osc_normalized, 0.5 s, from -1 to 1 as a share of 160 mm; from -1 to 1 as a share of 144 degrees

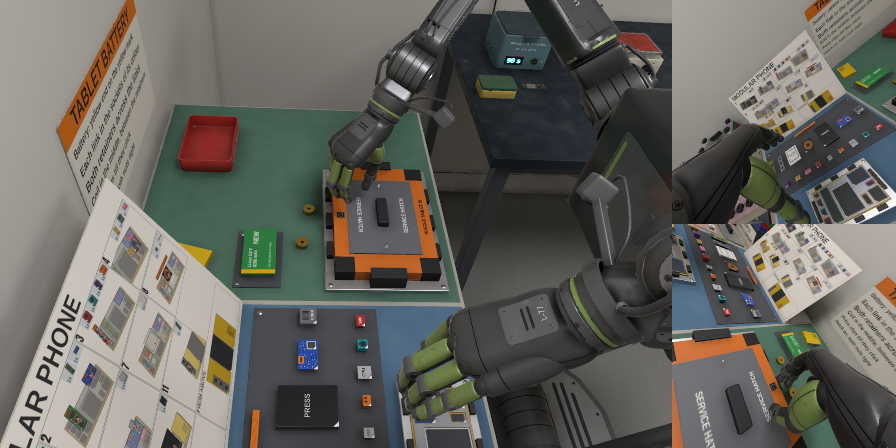R 477 -147 76, 0 0 -100, 81 59 0, 30, tips 15 24 124, 23 69 126, 7 69 125, -10 40 66, -22 39 60. L 409 297 247, 0 0 -100, -100 0 0, 96, tips 15 12 123, 21 -106 124, 4 -106 125, -13 -107 122, -28 -104 102. Base. Camera 577 536 710, -7 -68 -73, -100 3 7

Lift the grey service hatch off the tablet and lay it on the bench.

[-0.241, 0.061, -0.043, -0.003, 0.000, -0.190, 0.38, 0.000, 0.000, 0.000, 0.000, 0.000, 0.000, 0.000, 0.000, 0.000, 0.000, 0.000, 0.000, 0.000, 0.000, 0.000, -0.001, -0.002, 0.001, 0.000, 0.000, 0.000, -1.00, 0.000, 0.000, 0.000, 0.000, 0.000, 0.000, 0.000, 0.000, 0.000, 0.000, 0.000, 0.000, 0.000, 0.000, 0.000, 0.000, 0.000, 0.000]
